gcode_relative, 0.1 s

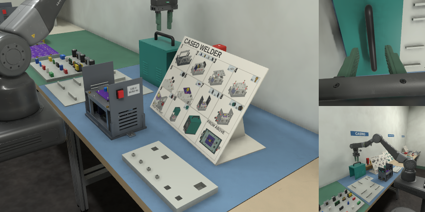R 738 170 1053, 0 0 -100, -100 0 0, 44. Base. Camera -54 -946 1339, 51 74 -44, 82 -57 0

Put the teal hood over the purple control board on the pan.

G91 G1 X-0.3 Y0.8 Z-10.1
